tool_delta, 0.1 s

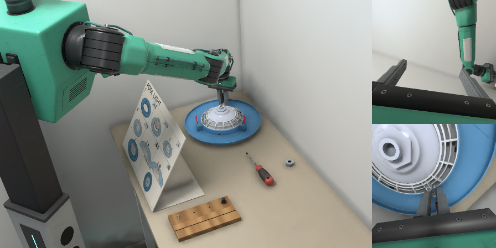R 39 1155 1769, 0 100 0, -89 0 46, 13. L -298 796 1609, 95 -27 14, 27 96 2, 110. Base. Camera 1202, -6 58 81, 99 10 0

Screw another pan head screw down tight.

R499498499500500446500 L500500500 B500500500
